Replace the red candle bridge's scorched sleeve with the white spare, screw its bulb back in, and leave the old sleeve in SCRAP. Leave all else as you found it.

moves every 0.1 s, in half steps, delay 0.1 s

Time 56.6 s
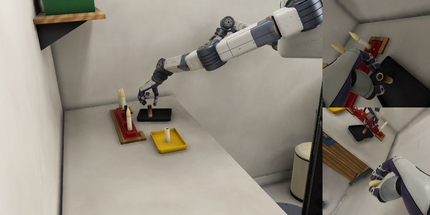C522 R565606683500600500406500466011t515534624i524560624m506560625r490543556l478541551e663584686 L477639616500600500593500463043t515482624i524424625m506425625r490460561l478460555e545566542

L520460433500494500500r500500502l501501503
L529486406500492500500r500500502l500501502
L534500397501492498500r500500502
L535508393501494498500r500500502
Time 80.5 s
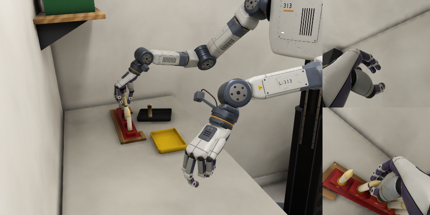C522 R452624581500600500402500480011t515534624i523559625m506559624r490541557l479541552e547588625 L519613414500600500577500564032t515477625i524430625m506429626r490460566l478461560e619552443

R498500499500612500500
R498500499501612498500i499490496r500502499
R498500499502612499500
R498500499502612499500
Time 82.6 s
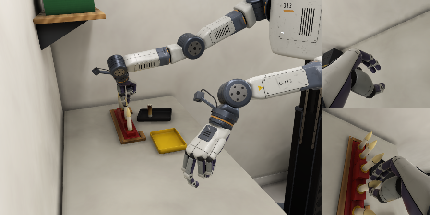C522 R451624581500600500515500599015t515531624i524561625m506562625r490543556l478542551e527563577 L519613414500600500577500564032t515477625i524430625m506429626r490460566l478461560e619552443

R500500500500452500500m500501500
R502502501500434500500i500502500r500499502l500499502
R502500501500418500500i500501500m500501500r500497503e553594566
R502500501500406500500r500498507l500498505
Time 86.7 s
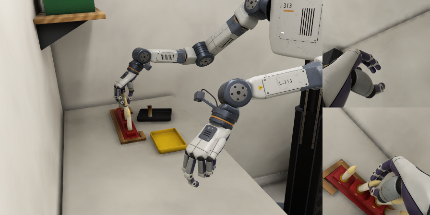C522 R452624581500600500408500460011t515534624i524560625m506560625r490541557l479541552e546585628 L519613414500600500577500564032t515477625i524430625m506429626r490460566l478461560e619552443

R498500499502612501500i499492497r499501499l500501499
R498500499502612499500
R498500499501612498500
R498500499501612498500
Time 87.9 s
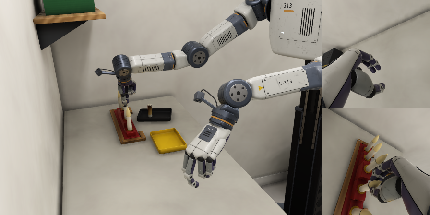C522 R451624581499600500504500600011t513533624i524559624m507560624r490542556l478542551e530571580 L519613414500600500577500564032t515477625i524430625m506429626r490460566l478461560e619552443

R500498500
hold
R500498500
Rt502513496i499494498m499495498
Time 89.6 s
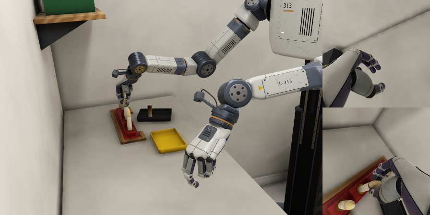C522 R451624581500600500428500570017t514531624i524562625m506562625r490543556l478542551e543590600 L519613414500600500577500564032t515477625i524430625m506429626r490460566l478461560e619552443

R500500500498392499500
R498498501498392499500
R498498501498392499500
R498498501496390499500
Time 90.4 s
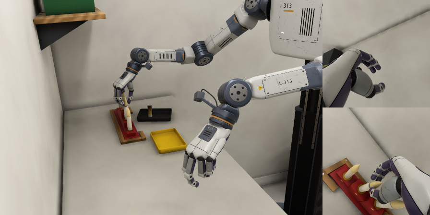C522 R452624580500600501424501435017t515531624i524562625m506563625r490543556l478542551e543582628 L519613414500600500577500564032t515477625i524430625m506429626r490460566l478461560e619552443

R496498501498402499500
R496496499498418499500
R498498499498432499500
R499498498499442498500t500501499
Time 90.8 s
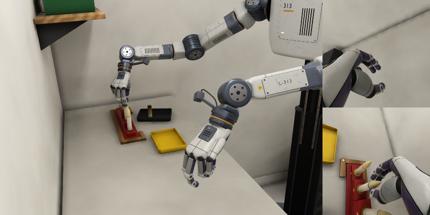C522 R451624581499600501480501402017t515530624i524562625m506563625r490543556l478542551e532572620 L519613414500600500577500564032t515477625i524430625m506429626r490460566l478461560e619552443

R501496498499460498500
hold
hold
Rt500503500
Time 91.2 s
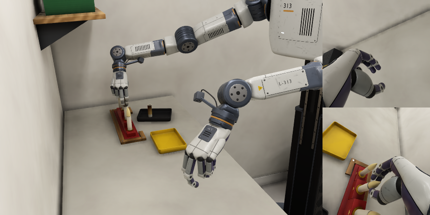C522 R451624581500600500508500400018t515529623i524562625m506563625r490543556l478542551e525562609 L519613414500600500577500564032t515477625i524430625m506429626r490460566l478461560e619552443

hold
R500500500t501498501i500497501m500496501r500497511l501497509
R500502500t501497501
Ri500496500
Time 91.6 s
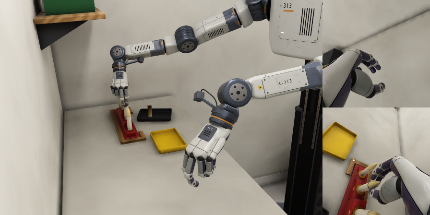C522 R451624581500600500508500400017t514530624i524562625m506562625r490542558l478541552e524562609 L519613414500600500577500564032t515477625i524430625m506429626r490460566l478461560e619552443

R501502502t500506499i500498499m500499499r500500502
Rt501514497i499496498m500496497r500501498l500501498
Rt500506500i500499500m500499500r500501500l500501500
R500500500500510500500t501504499i499497499m500496499
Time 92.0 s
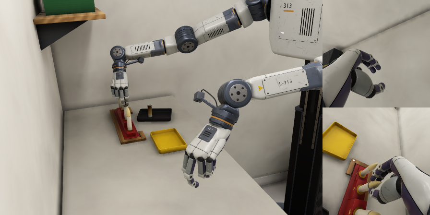C522 R452624581500600500508500400013t515531624i524559625m506559625r490540566l479539559e525562609 L519613414500600500577500564032t515477625i524430625m506429626r490460566l478461560e619552443

R500500500502532501500t501510497i499493498m499492497r500500498l500500499
R500502500502552501500t502517494i498490497m499489495l501500497
R499500502500562500500i499492497m499491496r500500497
R499500502498574501500t502518494i498491497m500490496r500500497l501501498
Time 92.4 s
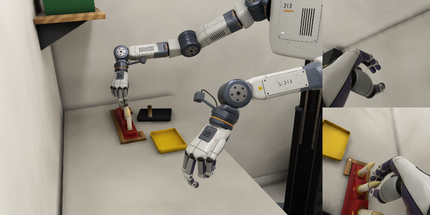C522 R451624581500600501484501401011t515531624i523557625m506557625r490541563l479540557e532572619 L519613414500600500577500564032t515477625i524430625m506429626r490460566l478461560e619552443

R499500502499590502500l501500498
R502500499500600500500r500500497l500500498e561558541
R502500499498604499500l500500498e555558511
R501500498498606499500r500501497l500500498
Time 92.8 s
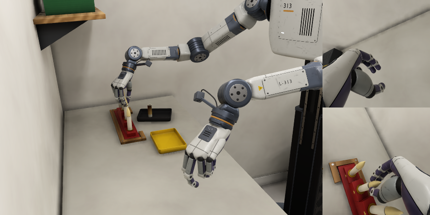C522 R451624581500600501437501422011t515532624i523558625m507558625r490541561l479540555e541580628 L519613414500600500577500564032t515477625i524430625m506429626r490460566l478461560e619552443

R500500500500610500500
R499500498502610501500t503517495r500501497l500501498e519542443
R499500498502612501500
R499500498502612501500
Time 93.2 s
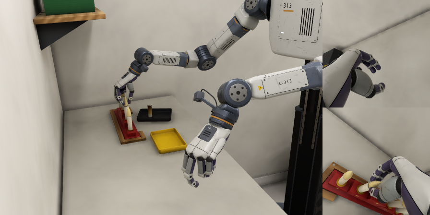C522 R452624581500600499400500493011t515531624i523557625m507557625r490542557l479541552e548591619 L519613414500600500577500564032t515477625i524430625m506429626r490460566l478461560e619552443

R499500498502612499500t502516495i499492497m499491496r500501499l500501499
R499500498501612498500i499493497m499492496
R499500498501612498500t502516495
R501500498502612499500t503515495i499494498
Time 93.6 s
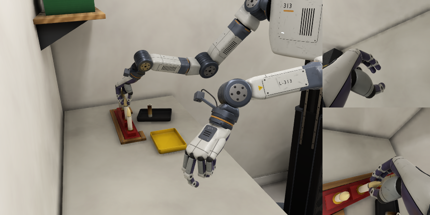C522 R451624581500600499417500556011t514531624i524557625m506557625r490542556l478542551e546592604 L519613414500600500577500564032t515477625i524430625m506429626r490460566l478461560e619552443

R501500496502610499500t503516495r499501500
R501500496502598499500
R499500496501578498500t503517494i498493497
R499500498501564496500
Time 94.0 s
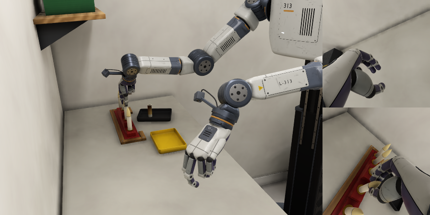C522 R451624581499600499475500597011t515531624i524557625m506557625r490543556l478542551e537582585 L519613414500600500577500564032t515477625i524430625m506429626r490460566l478461560e619552443

R499500498501558498500t503517494i498492497m500491496
R501498496501542498500t503518494
hold
hold
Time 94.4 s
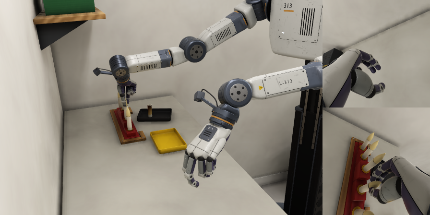C522 R451624581499600500514500599011t515532624i524557625m507557625r489543556l478542551e528565577 L519613414500600500577500564032t515477625i524430625m506429626r490460566l478461560e619552443

hold
Rt503516495i498493497m499491496
Rt501507498i499497499m499496498
R501500498500496500500t500499500i500501500m500501500
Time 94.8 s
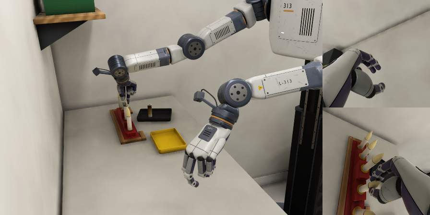C522 R451624581500600500515500599011t515532624i524557625m506558625r489543556l478542551e527564577 L519613414500600500577500564032t515477625i524430625m506429626r490460566l478461560e619552443

R501500498500488500500t500497500i500502500m501503500
R501500498500468500500t500496500i500503500m501504500
R498500499500450500500
R500500500501438498500t500501500
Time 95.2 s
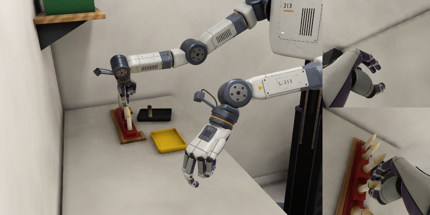C522 R451624581500600500501500600018t515528624i524561625m507562626r489543556l478542551e530570578 L519613414500600500577500564032t515477625i524430625m506429626r490460566l478461560e619552443

R500500500500422500500t500501500e547582564
R500500500500406500500
R502502501500394500500
R502500501500392500500
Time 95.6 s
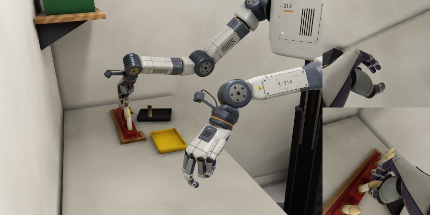C522 R451624581500600500441500580018t515529624i524561625m507563626r489543556l478542551e542589594 L519613414500600500577500564032t515477625i524430625m506429626r490460566l478461560e619552443

R502500501500390500500
R500500500498390499500e528514607
R498500501498390499500
R498500501498390499500
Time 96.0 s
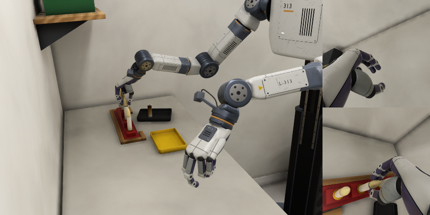C522 R452625581501600501402501519018t515529624i524562625m507563626r489543556l478542551e548593614 L519613414500600500577500564032t515477625i524430625m506429626r490460566l478461560e619552443

R498498501496392501500m500499500
R498498501496392499500
R498498501498392499500
R498498501498392499500
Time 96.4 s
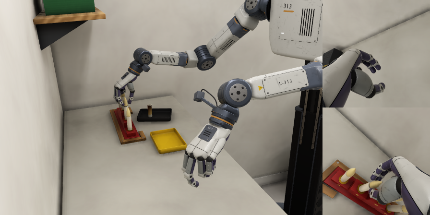C522 R452624581501600501411501455018t515529624i524562625m507563626r489543556l478542551e547588625 L519613414500600500577500564032t515477625i524430625m506429626r490460566l478461560e619552443

R498500501496392499500
R497498503496392499500i500502500m500502500r500499501l500500501
R496496501496404499500
R498498499498422499500i500502500m499503499r500498503l501498504
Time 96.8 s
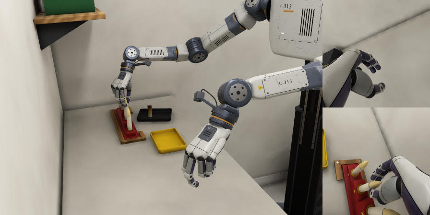C522 R452624581500600501464501407019t515529624i524563625m507563626r490543557l478542551e538578624 L519613414500600500577500564032t515477625i524430625m506429626r490460566l478461560e619552443

R499500498500436500500r501497504l501498505
R500498500500446500500i500501500m500501500r500499506
R500496500500464500500r500500504l501499502
Rr500500502l500500502
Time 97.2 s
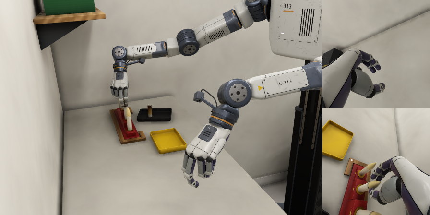C522 R451624581500600500505500400021t515529624i524564625m506565625r490540562l478540556e527566612 L519613414500600500577500564032t515477625i524430625m506429626r490460566l478461560e619552443

Rr500500501
hold
Rm500498500r500500503l501499502
R500502500t500504500i500496500m500495500
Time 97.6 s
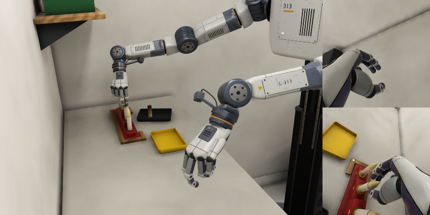C522 R451624581500600500508500400021t515529624i524564625m507565625r490540564l478540558e525562609 L519613414500600500577500564032t515477625i524430625m506429626r490460566l478461560e619552443

R502504501m500495500
Ri500496500m500495500
Rt501501500i499500500m499499500
Rt501507498i499498499m499497498r500500498l500501499
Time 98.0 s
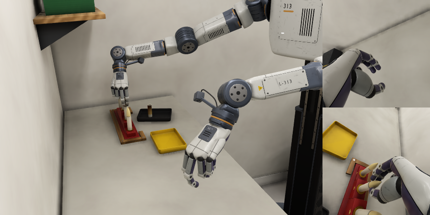C522 R452624581500600500508500400015t514531624i524560625m507560626r490540566l479539559e525563609 L519613414500600500577500564032t515477625i524430625m506429626r490460566l478461560e619552443

Rt502514496i499495498m499494497r500500497l500500497
R498502499500514500500t502517494i499493497m500492496l501500497
R498500499500536500500t502513496i499495498m500494497r500500497l501500497
R500500500500552500500t501512497m500495498r500500497l501501497
R500500500500560500500t501514496i499494499m500494498
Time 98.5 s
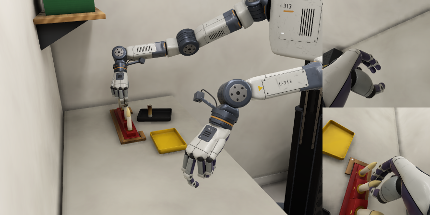C522 R451625581500600500498500400011t515533624i523559624m506559624r490540563l479539556e528567613 L519613414500600500577500564032t515477625i524430625m506429626r490460566l478461560e619552443

R500500500500578500500t501511497i500496499m500495498r500500497l500500498
R500500500499596502500i500495499l500500498
R500500500499606502500t501513496i499494498m499494497r500501497l500500498e564554548
R501500498498608501500t501516495i499493498m499492497l500501498
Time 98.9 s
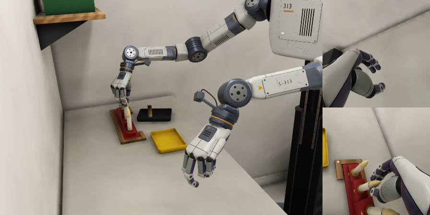C522 R451625581500600501449501414012t515533624i524559625m507559625r490540559l479539553e539579625 L519613414500600500577500564032t515477625i524430625m506429626r490460566l478461560e619552443

R501500498498606499500
R501500498500608500500t502516495i499492498m500491497r500501499l500501499
R499500498500610500500i498492497m500491496l500501499
R499500498500614500500
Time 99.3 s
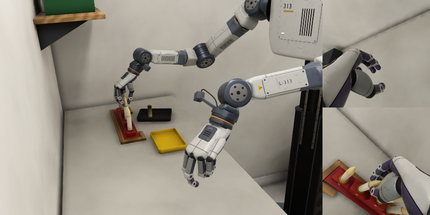C522 R452625581500600500405500469011t514533624i524559625m506559625r490541557l479541552e547587627 L519613414500600500577500564032t515477625i524430625m506429626r490460566l478461560e619552443

R498500499500614500500r499501499
R500500500502612499500
R500500500502610499500
R498500499502612499500
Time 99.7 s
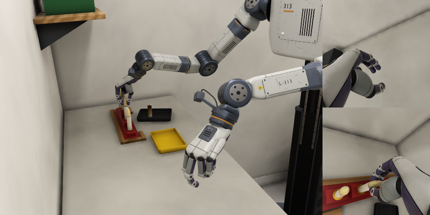C522 R452625581500600499414500551011t515533624i523559625m506559625r490542556l478541551e545592605 L519613414500600500577500564032t515477625i524430625m506429626r490460566l478461560e619552443

R499500498501612498500
R501500498501610498500
R501500498501594498500
R501500498503574497500
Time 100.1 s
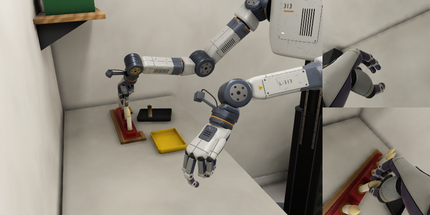C522 R451625581499600499463501593011t514533624i523559625m506559625r490542556l478541551e538585590 L519613414500600500577500564032t515477625i524430625m506429626r490460566l478461560e619552443

R501500498501560496500
R501500498501554498500
R501500498499538498500
R501500498501518498500
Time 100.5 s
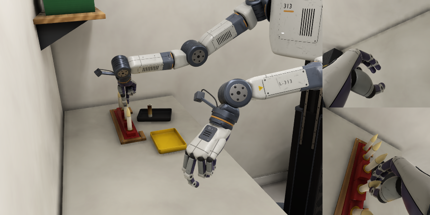C522 R451625581499600500507500600011t514533624i523559625m506559625r490542556l478541551e529569579 L519613414500600500577500564032t515477625i524430625m506429626r490460566l478461560e619552443

Rt501513496i499495498m500494498r500501499l500501500
hold
Rt501511497
Rt501507498i499497499m500496498
Rt500501500i500499500m500499500
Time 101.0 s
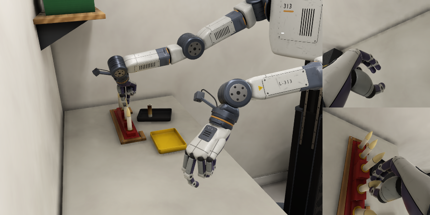C522 R451625581500600500515500599012t514533624i523560625m507559625r490543556l478542551e527563577 L519613414500600500577500564032t515477625i524430625m506429626r490460566l478461560e619552443

Rt500498500i500501500m500502500
R500500500500496500500t500496500i500503500m500503500
R500500500500484500500
R500500500500462500500t500499500
R500500500500444500500
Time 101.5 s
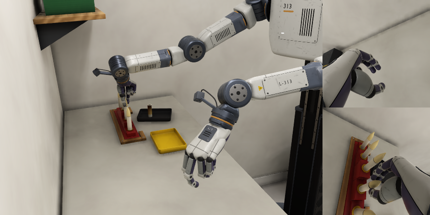C522 R451625581500600500504500600019t514529624i523563625m507563626r490543556l478542551e530570579 L519613414500600500577500564032t515477625i524430625m506429626r490460566l478461560e619552443

R502500501500432500500
R499500502500418500500
R500502500500402500500e551572588
R500500500500392500500
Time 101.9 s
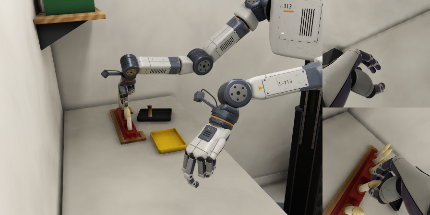C522 R451625581500600500460500592018t514530624i523563625m507563626r490543556l478542551e537583587 L519613414500600500577500564032t515477625i524430625m506429626r490460566l478461560e619552443

R500498500498390499500m500502500r500500503l501498502
R499498502498392499500i500501500l501498503
R499498502498392501500l500498503
R500500500498390501500t501499500r500500503l500499503
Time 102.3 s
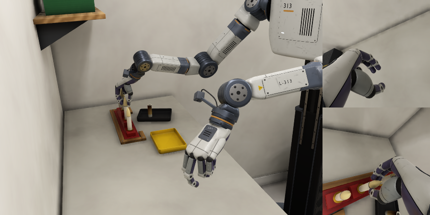C522 R452625581501600501409500540019t514530624i523563625m507564626r490543558l478540553e546592606 L519613414500600500577500564032t515477625i524430625m506429626r490460566l478461560e619552443

R498500499498390499500r500497504l500499504
R498498501498392499500i500501500r500499504
R497498503498392499500l501500504
R497498503496392499500r500500502l501500502
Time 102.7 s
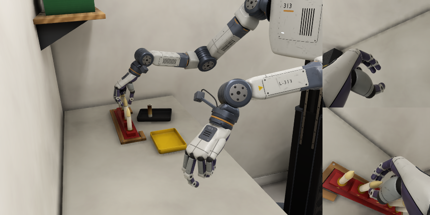C522 R452625581501600501405501468021t515529624i523564625m507565626r490541563l478539557e548589623 L519613414500600500577500564032t515477625i524430625m506429626r490460566l478461560e619552443

R495498503496392499500r500500502l501500502
R496498501496392499500
R496498501498394499500r500500501
R496496499498410499500r500499501
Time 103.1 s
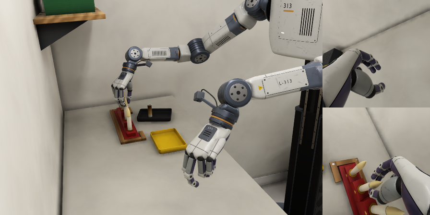C522 R452625581500600501452501412021t515529624i523565625m507565626r490541565l479539559e540580626 L519613414500600500577500564032t515477625i524430625m506429626r490460566l478461560e619552443

R498498499498428499500
R500498500498438499500r500499501
R500498500500448500500
R501496498500468500500
